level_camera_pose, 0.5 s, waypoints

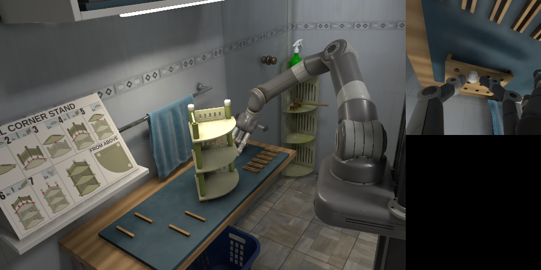R 108 732 1469, -39 91 16, -39 0 -92, 28, tips 0 -28 175, 30 124 157, 0 23 178, -30 124 157. Base. Camera 802, -4 42 91, 100 9 0
R527683617461591516461500408028t500500500i500500500m500500500r500500500 B500500500

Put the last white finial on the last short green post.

R527684617461590517461500408021t500504501i500501500m500496500r500501499
